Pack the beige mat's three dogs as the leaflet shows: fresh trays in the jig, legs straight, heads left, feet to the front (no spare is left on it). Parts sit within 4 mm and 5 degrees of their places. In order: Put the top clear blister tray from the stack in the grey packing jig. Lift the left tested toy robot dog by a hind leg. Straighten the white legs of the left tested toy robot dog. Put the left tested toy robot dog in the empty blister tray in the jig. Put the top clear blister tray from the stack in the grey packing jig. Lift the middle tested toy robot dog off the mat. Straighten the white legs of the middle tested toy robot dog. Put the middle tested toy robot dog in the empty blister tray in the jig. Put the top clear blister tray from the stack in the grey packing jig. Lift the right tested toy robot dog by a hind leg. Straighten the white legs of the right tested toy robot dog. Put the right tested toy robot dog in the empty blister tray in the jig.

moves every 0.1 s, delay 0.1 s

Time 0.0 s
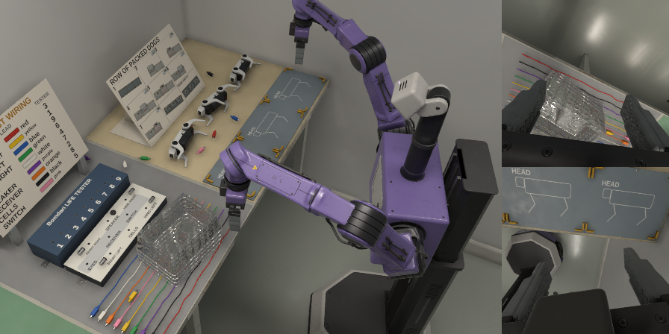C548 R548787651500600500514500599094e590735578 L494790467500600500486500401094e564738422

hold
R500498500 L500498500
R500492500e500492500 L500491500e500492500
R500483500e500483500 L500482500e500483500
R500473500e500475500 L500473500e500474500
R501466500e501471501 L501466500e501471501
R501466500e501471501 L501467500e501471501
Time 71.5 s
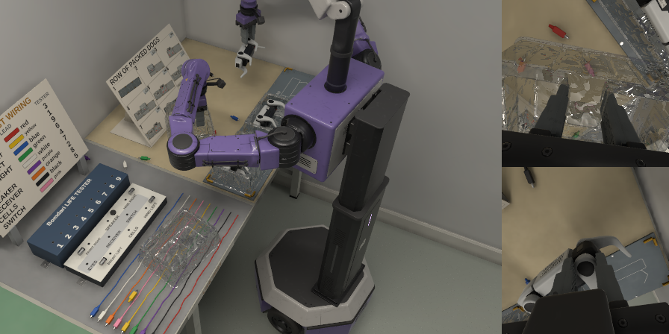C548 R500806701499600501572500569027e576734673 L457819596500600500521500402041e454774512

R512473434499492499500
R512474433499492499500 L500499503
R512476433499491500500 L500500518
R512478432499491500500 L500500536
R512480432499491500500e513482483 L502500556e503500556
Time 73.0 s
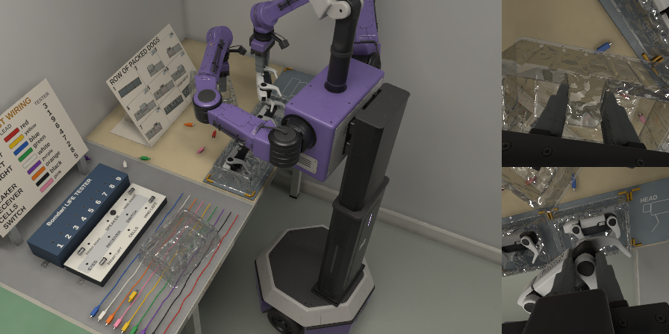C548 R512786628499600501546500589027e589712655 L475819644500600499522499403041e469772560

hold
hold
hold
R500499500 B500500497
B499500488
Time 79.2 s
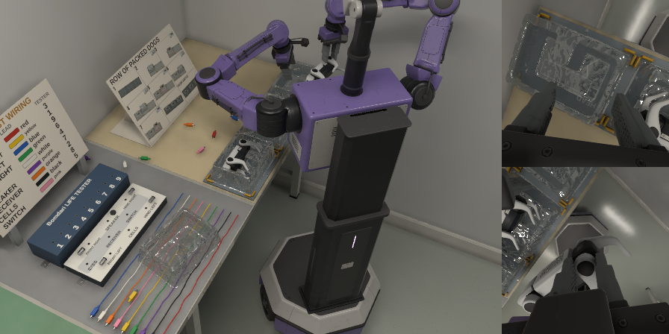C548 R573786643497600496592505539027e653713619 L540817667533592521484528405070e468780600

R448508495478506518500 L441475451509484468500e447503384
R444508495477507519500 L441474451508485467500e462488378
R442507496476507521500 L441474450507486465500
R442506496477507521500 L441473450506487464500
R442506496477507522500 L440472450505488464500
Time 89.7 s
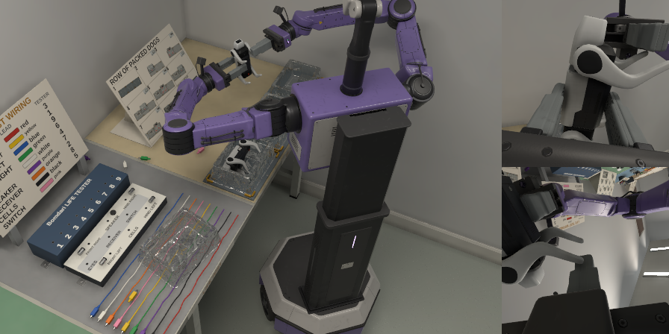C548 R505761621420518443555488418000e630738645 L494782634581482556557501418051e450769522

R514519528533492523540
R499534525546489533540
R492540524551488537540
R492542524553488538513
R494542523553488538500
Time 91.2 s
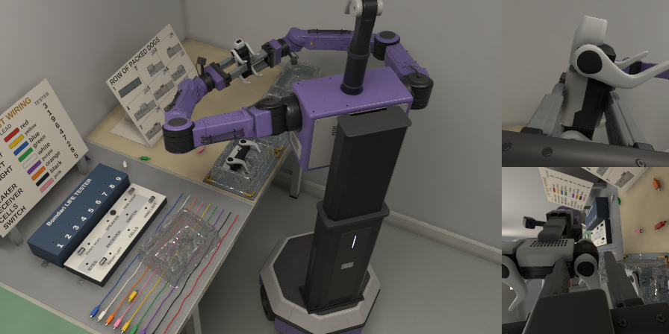C548 R501794641420518443503597526046e626777653 L494782634581482556557501418051e450768522

hold
hold
R500500499500500500460
R499500500500500500490
R500500500500500500490
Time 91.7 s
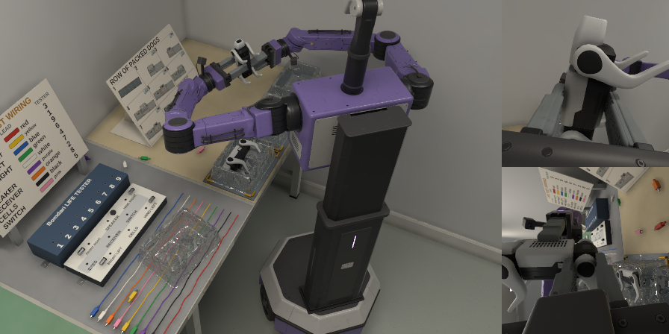C548 R501794641419518444504597525027e627776653 L494782634581482556557501418051e450768522

R500500500500499500490
hold
hold
hold
L501499500500501500517
hold
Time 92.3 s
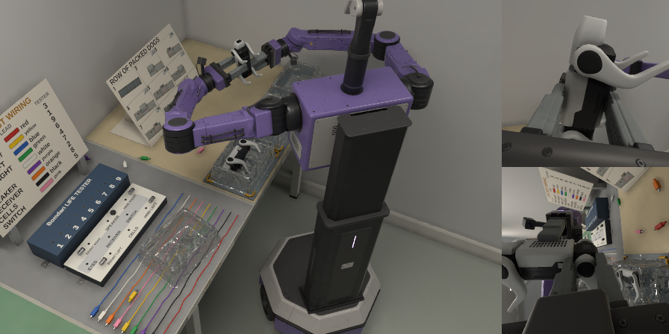C548 R501794641420518443503597525027e626777653 L494782634580482557558501418051e450768522

hold
L500500500
R502499501 L498500498
R511497508501500499500 L487503490
R521497516502499497500 L473506481
R527501524506497493500 L458509470
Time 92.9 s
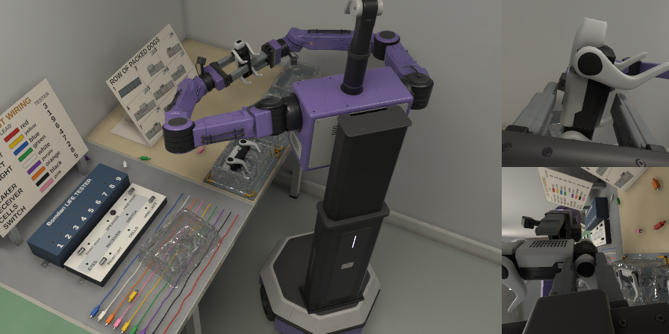C548 R501794641420518443504597526027e627776653 L494782633581482556557501418068e450768522

R529506527510495488500 L451511465
R527510530513493484500 L451511465e508491486
R527512531515492482500 L458510470
R526513532516492482500 L472506480
R527513533517492482500
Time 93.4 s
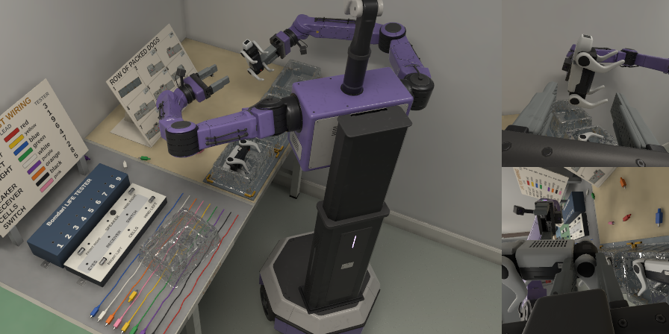C548 R512797652428538442517591539027e629767653 L476787621581482556557501418068e453764515

R528513533518492483500
R528513533518492483500 L500500499
R528512534518492483500
R527512534518492484500
R527511535519492484500
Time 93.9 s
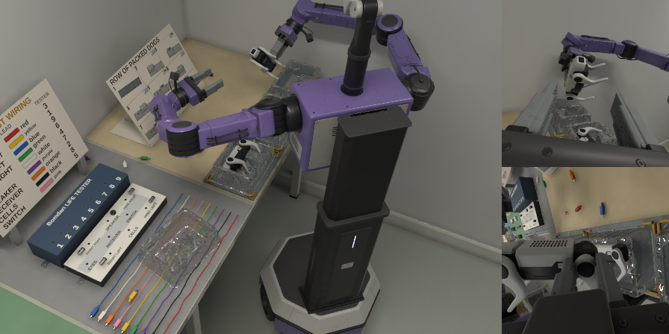C548 R523802665447567447531573562027e624758651 L472787618581482556557501418068e454764514

R527512534519492485500
R528511535520492485500
R528511535520492486500e491493496
R528510536521492487500
R527510536521492487500
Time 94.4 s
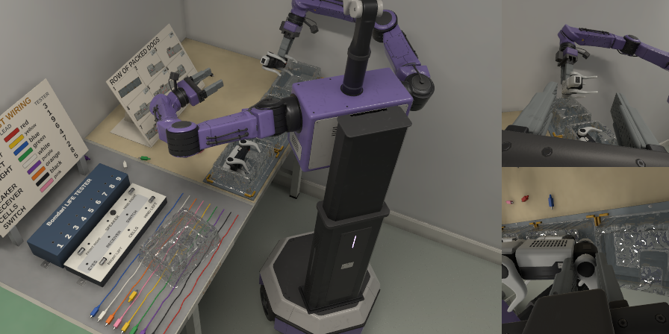C548 R535807679469588464536546581027e619754649 L472787618581482556557501418068e454764514

R527509536521492488500
R527509536521492488500
R526511536521492489500
R525514534520493489500
R518522525515495492500
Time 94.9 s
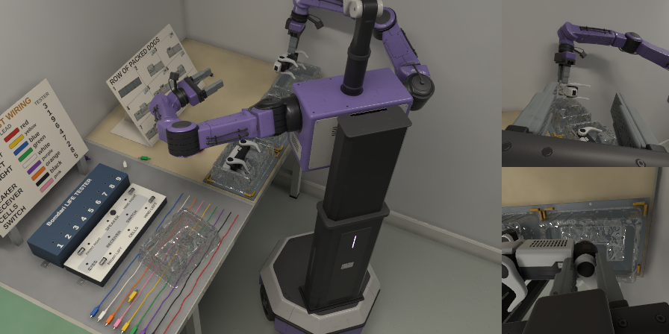C548 R546811693488599489531514594027e618751648 L472787618581482556557501418068e454764515

R511527514509497496500e504508504
R504522505
R501513501
hold
R500500499500500500500
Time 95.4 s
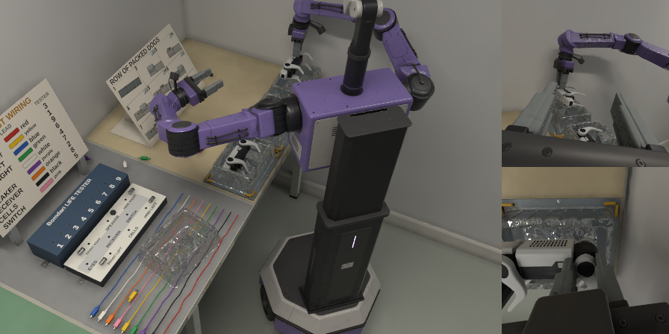C548 R550820700495600502527499596027e619752649 L472787618581482556557501418068e454764514

hold
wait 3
R501499500
hold
hold
R500507501
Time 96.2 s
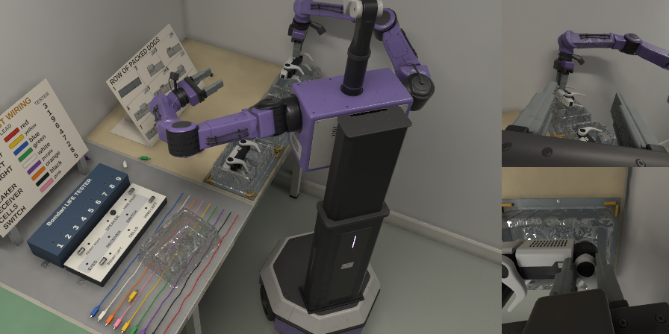C548 R550820700496600502527499596027e619752649 L472787618581482556557501418068e454764514

R499516502
R499526501
R500531501
R500534500500500501500
R500535499
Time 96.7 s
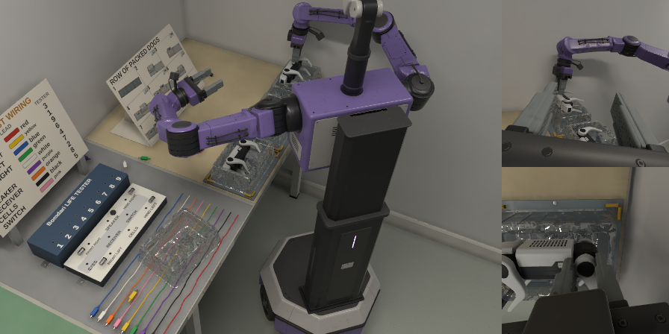C548 R550828701496600502527499596027e618755649 L472787618581482556557501418068e454764514

R500529499
R500521499
R500514500
R500510500
R501507500
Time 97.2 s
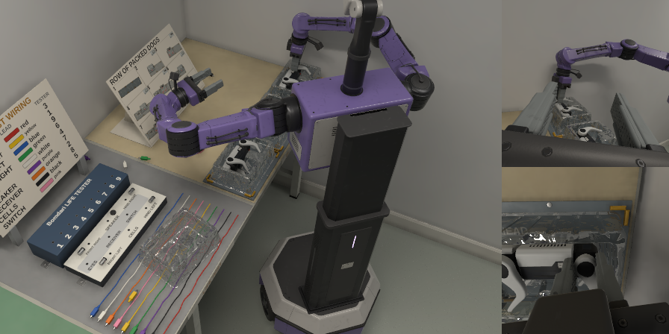C548 R550838700495600503527499596027e617760650 L472787618581482556557501418068e454764514

R501503500
hold
hold
hold
R500499500500500500515
hold
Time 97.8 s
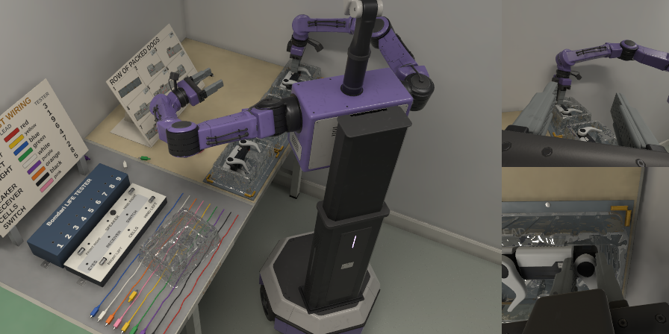C548 R550840700495600503527499596027e617761650 L472787618581482556557501418068e454764514

hold
hold
R500490500
R500471500e505488499
R495450499e502481497
R487435497
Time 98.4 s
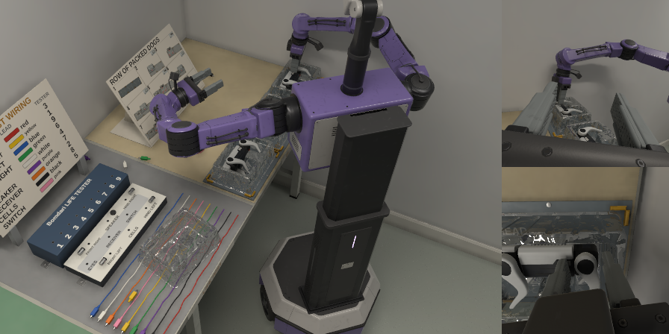C548 R550837701495600503527499596042e617760650 L472787618581482556557501418068e454764514

R476436496500500500528
R466446495
R467464496
R477481497
hold
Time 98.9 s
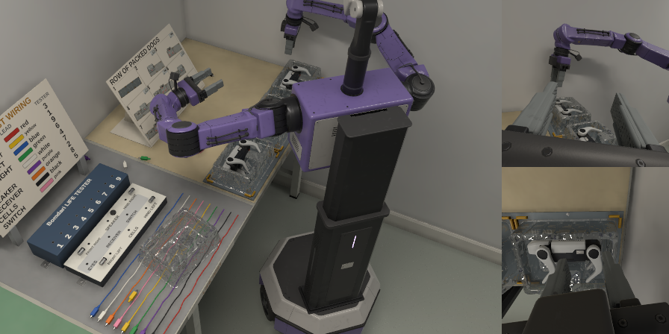C548 R541814699495600503527499596042e609753646 L472787618581482556557501418068e454764514

hold
hold
hold
hold
hold
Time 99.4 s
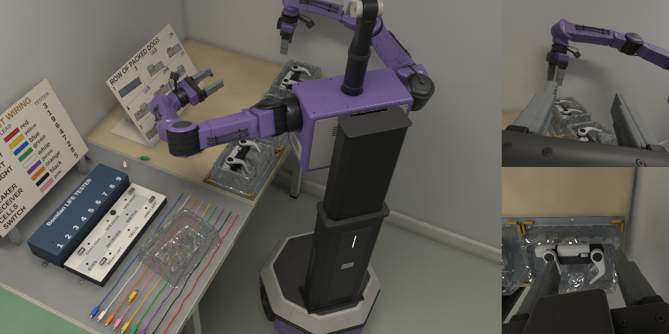C548 R538812699495600503527499596070e606754644 L472787618581482556557501418068e454764514

hold
hold
hold
hold
hold
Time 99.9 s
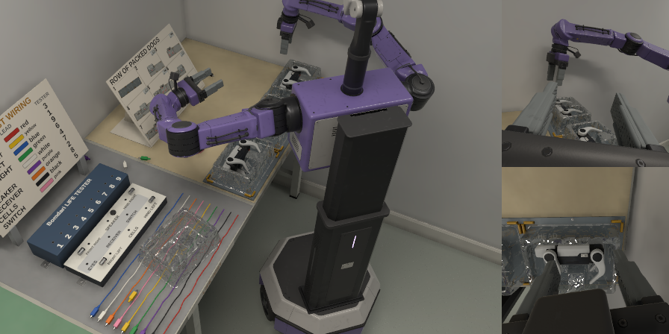C548 R538812699495600503527499596070e606754645 L472787618581482556557501418068e454764514

hold
hold
hold
hold
hold
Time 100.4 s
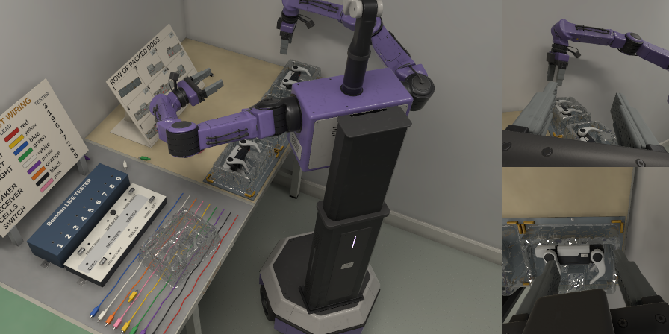C548 R538812699495600503527499596070e606754645 L472787618581482556557501418068e454764514

done
